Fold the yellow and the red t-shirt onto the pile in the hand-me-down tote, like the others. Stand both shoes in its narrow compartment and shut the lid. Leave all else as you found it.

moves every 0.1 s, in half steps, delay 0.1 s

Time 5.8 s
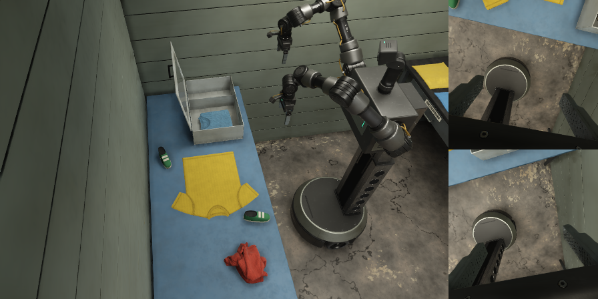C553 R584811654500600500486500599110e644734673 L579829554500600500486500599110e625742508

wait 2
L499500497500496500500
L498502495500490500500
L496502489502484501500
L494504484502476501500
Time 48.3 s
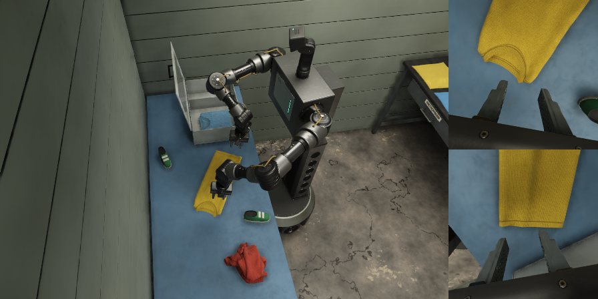C553 R517905562485599502401485497045e488803595 L493905476485599503599515503045e547803446

R466456489500470491500 L511456523502470490500
R462458487500470491500 L515458525502470490500
R459464488502470492500 L516462527500470491500
R458466487502470492500 L518466528500470491500
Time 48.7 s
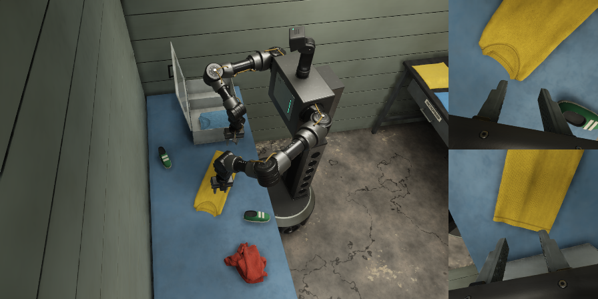C553 R510896560491600500403491476045e485796602 L495896480491600501597509524045e545799447

R454470485502470492500 L519470531502470492500
R452474484502470492500 L521476532502470490500e486480516
R453480483502472492500 L521482532502472492500e487486514
R456484486501474494500 L520486529502476492500
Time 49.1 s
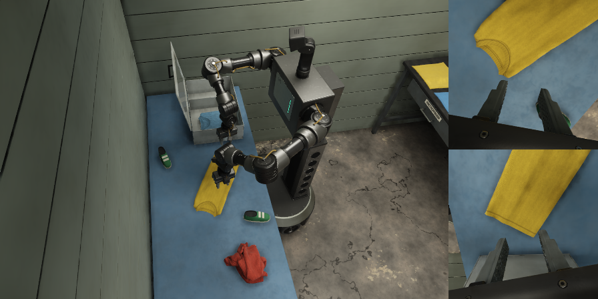C553 R501890557497600500410497456045e484791606 L499890486496600500590503544045e543795450

R467492489500482496500 L516492523501482494500
R479496493499488497500 L511496514500488496500
R489498495 L506498507501494498500
R496498500500498500500
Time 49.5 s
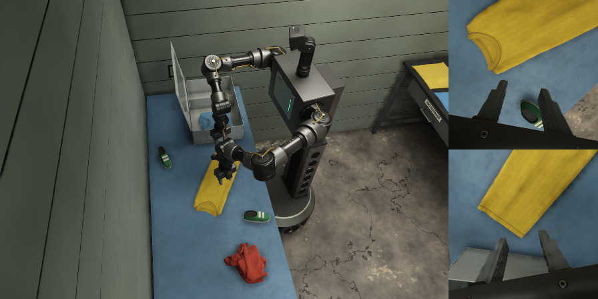C553 R495889555500600500416500446045e484790607 L502889490500600500584500554045e542795451

R500500500
hold
hold
R502504501 L500502500
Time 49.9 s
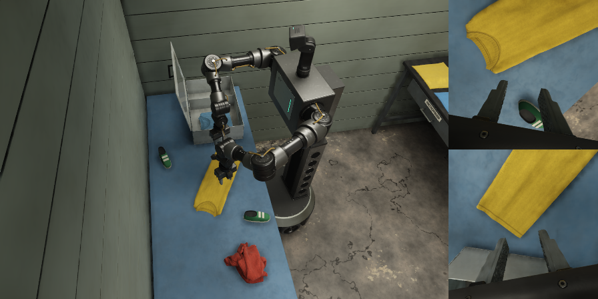C553 R494889555500600500416500446045e484790607 L502889490500600501584500554045e542795451

R502514501e500514500 L500514500e499514502
R500530500e500532500 L500532500e499532502
R500548500e500548500 L500548500e499548502
R498558499e500556500 L500556500e499554502
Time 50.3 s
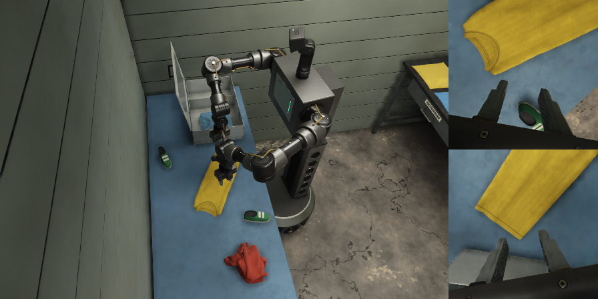C553 R495894555500600500416500446045e484795607 L502894490500600501584500554045e542801451

R500558500e500556500 L500556500e499554502
R500552500e500552500 L500554500e499554502
R502546501e500548500 L500548500e500550500
R502542501e500542500 L502542501e500544500
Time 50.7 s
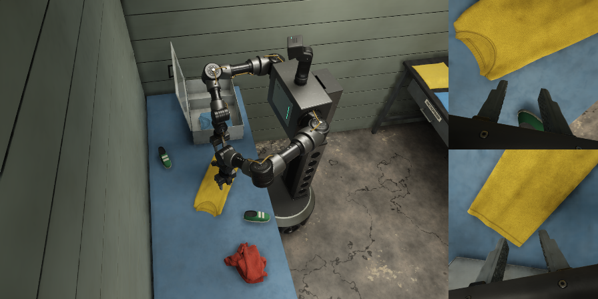C553 R494905555500600500416500446045e484806607 L502905490500600501584500554045e542811451

R500540500e500540500 L500538500e500540500
R498538499e500538500 L500536500e500536500
R500532500e501532503 L500532500e500534500
R500518500e501522503 L500520500e500524500
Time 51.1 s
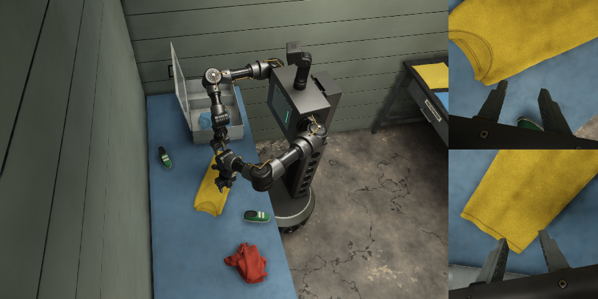C553 R494913555500600500416500446045e484813607 L502913490500600501584500554045e542819451

hold
hold
hold
hold
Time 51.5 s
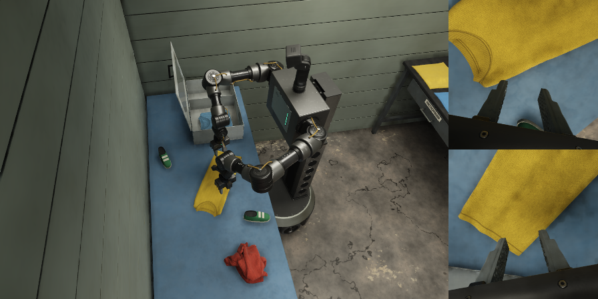C553 R494914555500600500416500446045e484814607 L502914490500600501584500554045e542820451

hold
R494502495500496500500 L501500507500496500500
R486502487500492500500 L504500515500492500500
R474502475498486499500 L506502525500486500500
R466502464499480497503 L507504532499480502500
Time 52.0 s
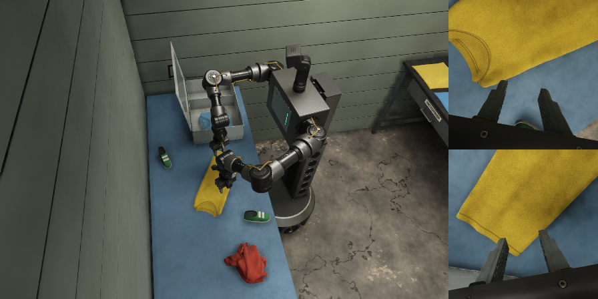C553 R493914553500600500418500443045e484815605 L503914492500600501582500557045e541821452

R458506457499476497500 L510508540501476503500
R456510451498472499500 L511510543502472501503
R458514452498472499500 L510514540502470501500
R461516456498470499500 L508516541502470501500
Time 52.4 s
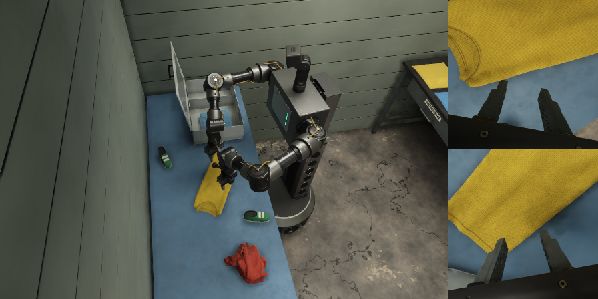C553 R484915544502600499429501430048e487816598 L504915499499600501571500570046e539824455

R466520460498470499500 L507520538501472503500
R471522462498472499500 L506522536501472503500
R477526465498472499500 L505524533501472503500
R480528467498472499503 L504526530502472501500
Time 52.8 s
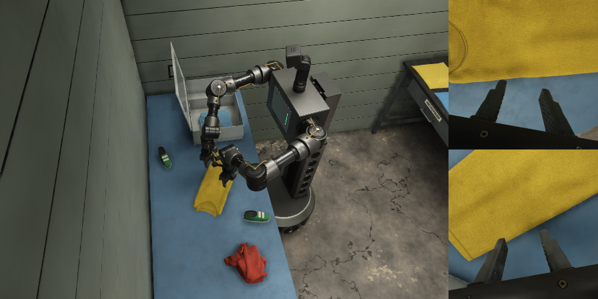C553 R478919536503600499444501417048e492821589 L506919507497600501556501583048e536828458

R485528471498472499500 L503528528502472501500
R488530473498472499500e524542467 L501532527502472501500
R496534476498476499500e522550471 L500536524501476503500
R499540478498482499500e525554470 L499540522501480503500
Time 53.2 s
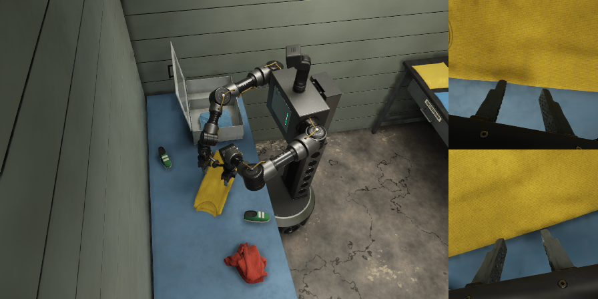C553 R475925531505600499462501408051e496829582 L506925512496600502538500592048e534834462

R502546481500490500500e529550471 L498546519
R502552486499496502500e527550475 L498550514500496500500e493532519
R502544490 L500544509
R500530496 L499528506
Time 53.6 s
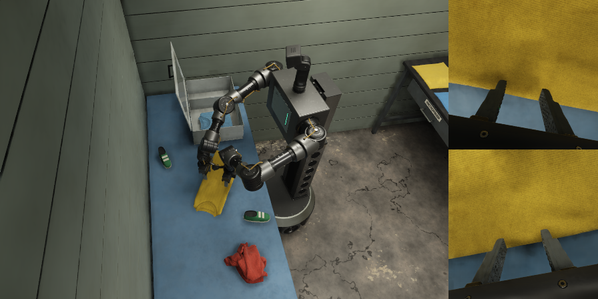C553 R475935527505600499468500405051e502838576 L506934516495600502532500595048e533840466

R500516500500500500500 L501516503
hold
R501500498500500500497
hold
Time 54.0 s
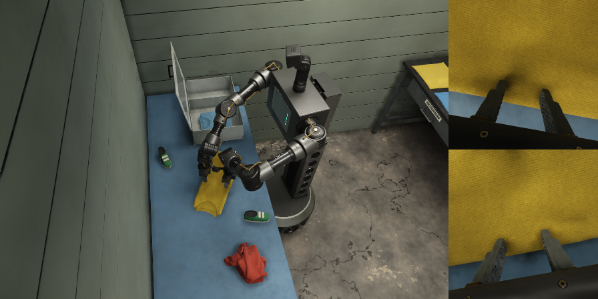C553 R475937527505600499468500405051e503840575 L506937516495600501532500595048e533842466

hold
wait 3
L500502500
R500502500500500500503 L500504500
R500506500 L500506500
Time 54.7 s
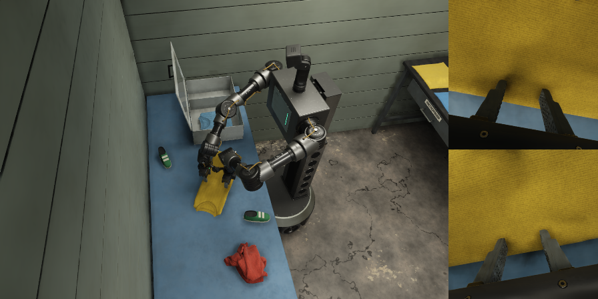C553 R475938527505600499468500405048e503840575 L506937516495600502532500595048e533842466

R502508501 L499506502
R502508501500500500497 L499506502
R500508500 L502506501
R500506500 L502506501
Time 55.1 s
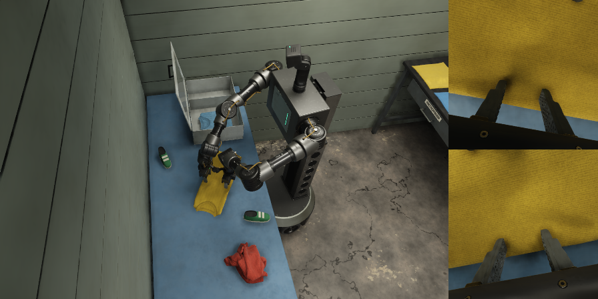C553 R475939527505600498468500405048e504842575 L506939516495600501532500595048e533843466

R500504500 L500508500
R500504500 L500508500
R499508502 L500506500
R500508500 L500506500
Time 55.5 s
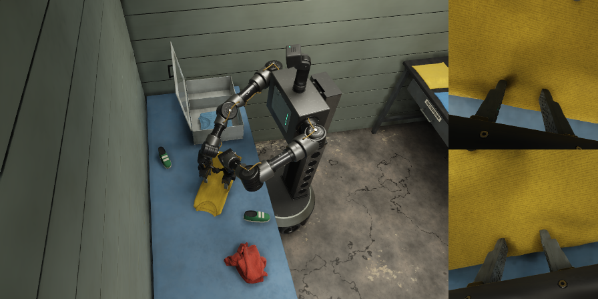C553 R475940527505600498468500405047e504842574 L506940516495600501532500595048e533844467

R502508501500500500503
hold
hold
hold
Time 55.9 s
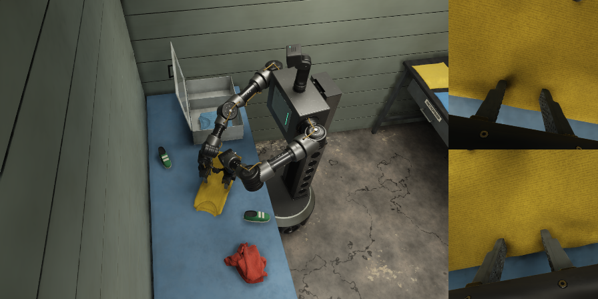C553 R475940527505600498468500405050e504843574 L506940516495600501532500595048e533844467

L500506500
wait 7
R500506500500500500493 L500506500500500500495
hold
R500508500
R499508502501500498500
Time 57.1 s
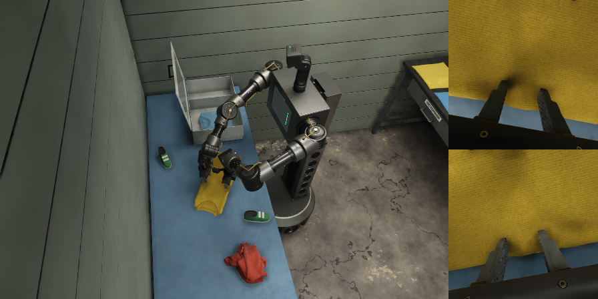C553 R475940527504600498468500405043e504843575 L506940516495600501532500595043e533844467

R501506503501500498495 L498508499500500500495
hold
R500508500500500500495 L498506499500500500495
R500508500
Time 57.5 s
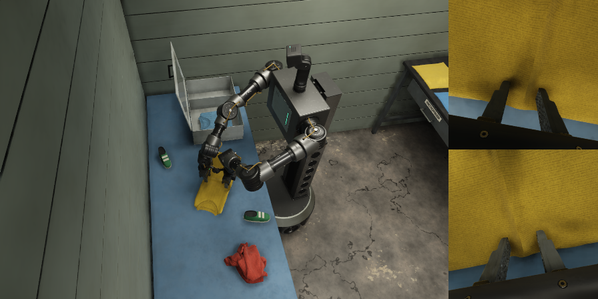C553 R475940527505600498468500405034e504843575 L506940516495600501532501595034e533844467

R500508500501500498495 L500506500500500500494
hold
R502506501500500500494 L498506499500500500495
hold
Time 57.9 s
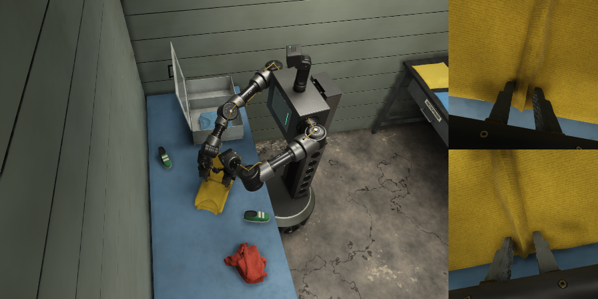C553 R475940526505600498468500405023e505843574 L506940516495600501532501595024e533844467

R501508503500500500496 L498506499500500500495
hold
R500508500501500498493 L501508498500500500494
hold
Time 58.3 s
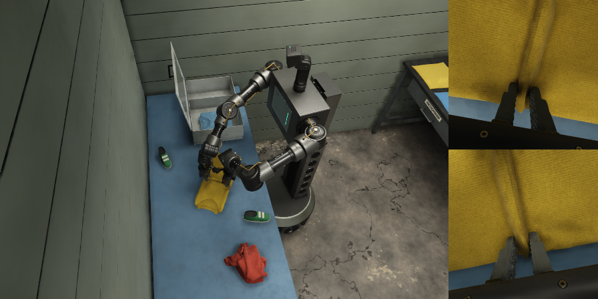C553 R475940527505600498467500405013e504843575 L506940516495600501532501595014e533844467

R500506500503500499497 L498506499501500498496
hold
R500508500500500500496 L499508497500500500496
hold
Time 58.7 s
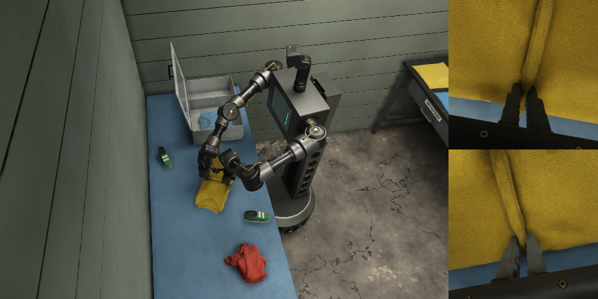C553 R475940526505600499467500405007e505843574 L506940516495600502532500595007e533844467

L501506498
hold
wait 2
R501506503
L498508499
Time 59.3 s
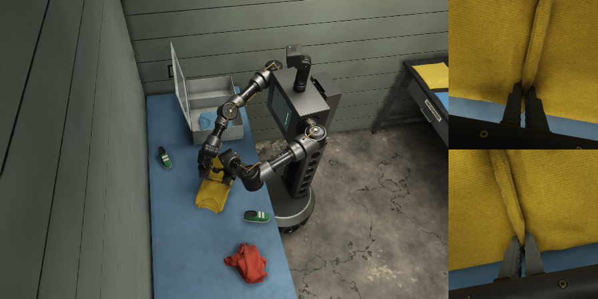C553 R475940526505600498467500405007e505843574 L506940517495600501532500595007e533844467

hold
R500508500
L501506498
hold
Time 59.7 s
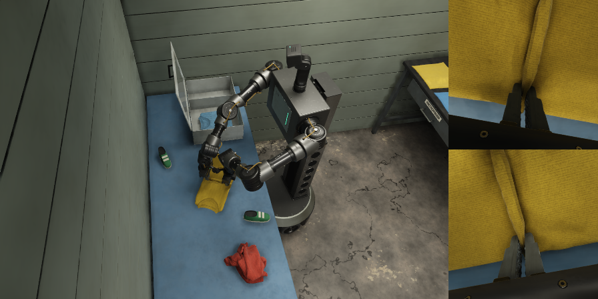C553 R475940527505600498467500405007e505843574 L506940517495600501532500595007e533844467

hold
hold
hold
L498508499
hold
hold
L499506497
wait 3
R499506502
L498508499
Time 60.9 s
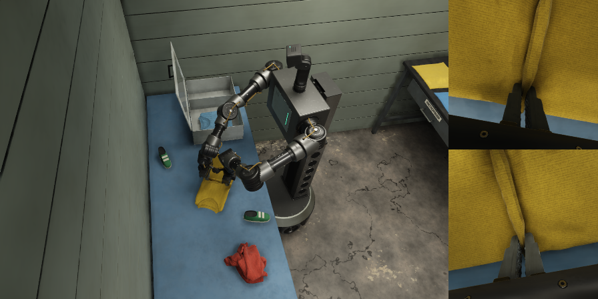C553 R475940527505600498467500405007e505843574 L506940516495600501532500595007e533844467

hold
R502508501
L499506497
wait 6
L498508499
hold
hold
L499506497
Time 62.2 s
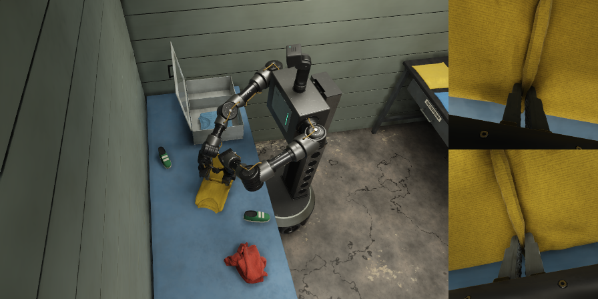C553 R475940527505600498467500405007e504843574 L506940517495600501532500595007e533844467

hold
hold
hold
hold
hold
hold
L498508499
hold
hold
L499506497
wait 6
L498508499
hold
hold
L499506497
hold
hold
R500502500 L501500498
R500494500 L499494497
R500482500 L498482499
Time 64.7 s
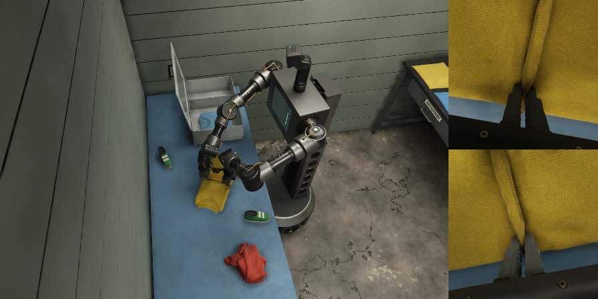C553 R475940527505600498467500405007e504842575 L506940516495600501532500595007e533844466

R499468502 L500468500
R499452502 L502452501
R501442503 L503444499
R499436502 L501438498e498450490
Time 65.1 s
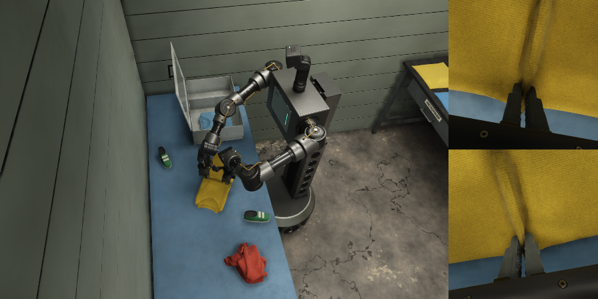C553 R475933527505600498467500405007e500835577 L506933516495600501532500595007e533839465

R500434500 L500434500e492430498
R500432500 L500432500e495428497
R501432503501500498500 L500432500e497440497
R501428503 L501430498501502498500e503440493
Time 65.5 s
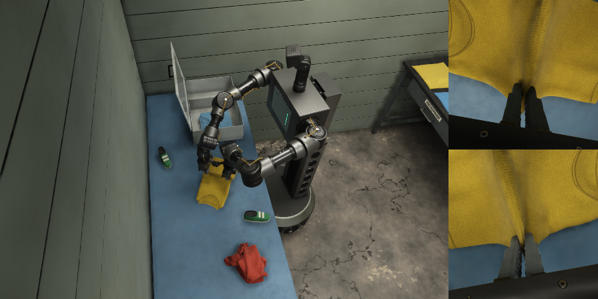C553 R475920527505600498467500405007e497825580 L506920516495600501532500595007e532826464

R502428501501502498500 L501428498500504500500e503424497
R500426500 L501426498e505424498
R501426503500504500500 L500426500500504500500e508428502
R501428503 L500428500e512426503
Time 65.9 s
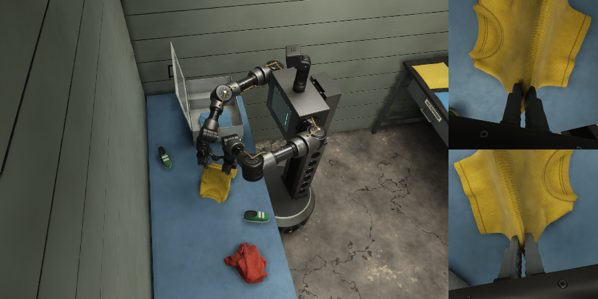C553 R475906527505600498466500406007e496814582 L506905516494600502534500594007e533812464

R501428503 L499428497e514426502
R502428501500502500500 L499428497501502498500e516430503
R503434503502504501500 L501434498501504498500e515448500
R501436503 L500436500500504500500
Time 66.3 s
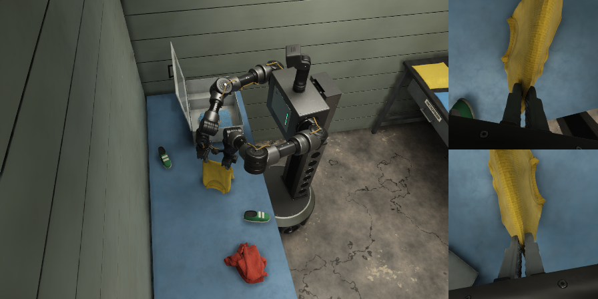C553 R476891527505600498465500406007e497805584 L506891515495600502536500593007e536798464

R499440502500504500500e510456502 L498440499500504500500
R500444504498508499500e508452512 L497444501497508501500e515448511
R498446510497514501500 L496446505497514501500e515438520
R496446518497516503500 L492446512497516503500e512440526
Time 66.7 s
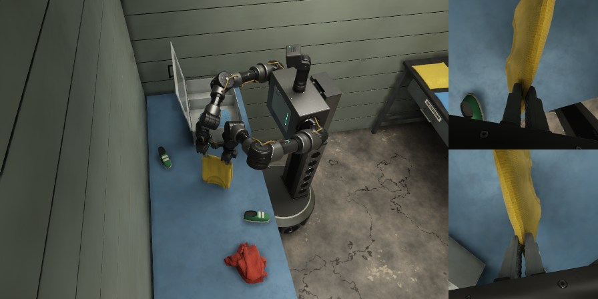C553 R475880528505600498461500408007e498796586 L505880515494600501540501592007e539788466

R494446523497516503500 L490446517497518503500
R493448530497516503500e492454545 L488448521495518502500
R491450533497516503500e493452549 L485450524495516502500
R490450541497516503500e489456557 L480450528497516503500
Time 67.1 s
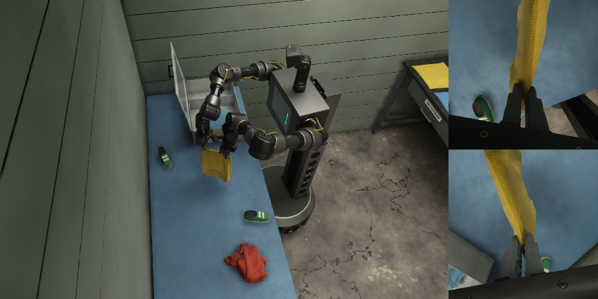C553 R474869533502600495451496413007e496787595 L503869518493600499550504586007e540780471

R490452546496516500500e490460559 L480452533497516503500
R489454552496516500500e495456564 L478454538497516503500
R489456557497516503500e495460568 L476456542497516503500
R487458562497518503500e491466571 L475458546497518503500e503458561
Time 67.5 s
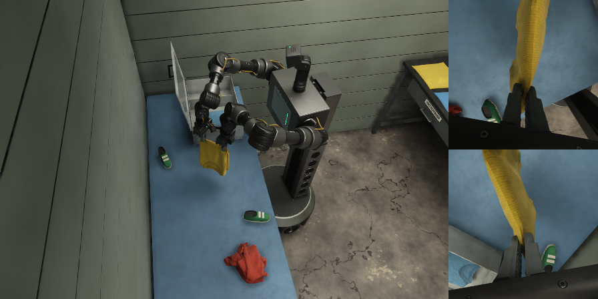C553 R472860542500600492441493419007e495779607 L499860525491600498559507580007e540774480

R485458566497518503500 L474458547497518503500e505454566
R485460570497516503500 L470460550496516505500e501462569
R484462572497516503500 L469462552497516503500
R484468572497516501500 L469468552497516503500
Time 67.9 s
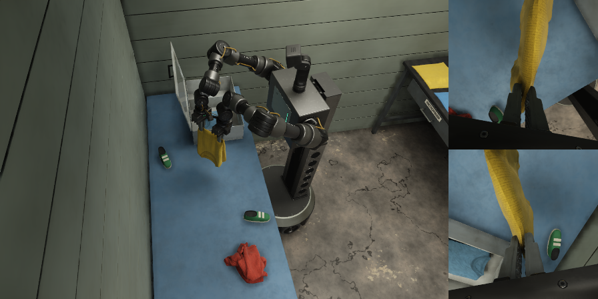C553 R470852555496599489433490427007e494774623 L494852535489599496568510573007e541766492

R484470568497514501500e509470570 L470470550497516503500
R486476560497512501500e513472559 L475476544497512503500
R489480548497510501500 L481482535497510503500
R493486534499508502500 L486488525
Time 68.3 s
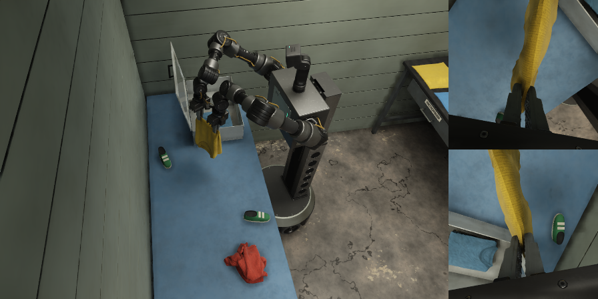C553 R466846568494599487426487434007e495770635 L488846544487599495574513566007e540764504

R496490522 L489492515499506502500
R498496510500502500500 L493496506
hold
R500500500
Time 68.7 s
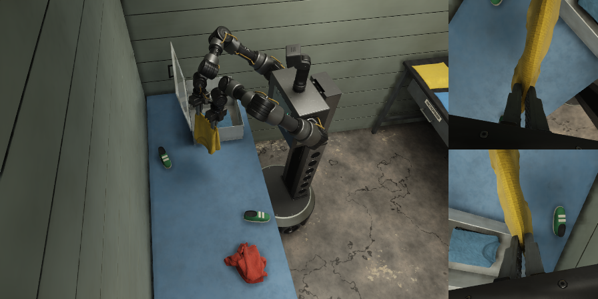C553 R466845572493599487424487436007e495769638 L486845547486599495576514563007e539764506

hold
hold
hold
hold
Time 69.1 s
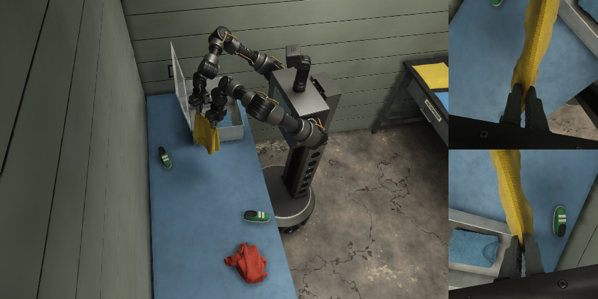C553 R466845572493599487424487436007e495769638 L486845547486599495576514564007e539764506

hold
hold
hold
hold
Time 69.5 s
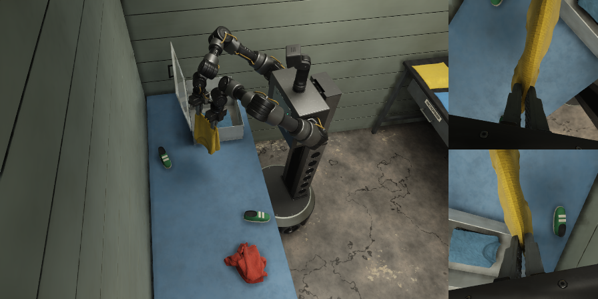C553 R466845572494599487424487436007e495769638 L486845547486599495576514564007e539764506

hold
hold
hold
hold
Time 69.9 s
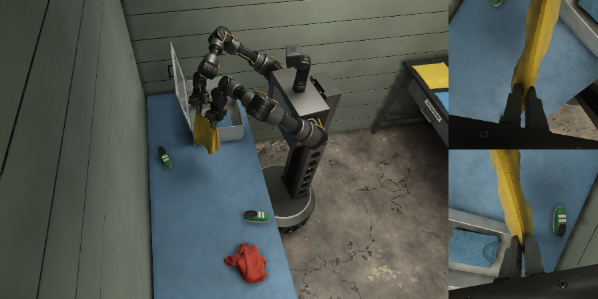C553 R466845572494599487424487436007e495769638 L486845547486599495576514564007e539764506

hold
B500500499
B500500493
B500500480
L501498503 B500500464
R499500506 B500500451
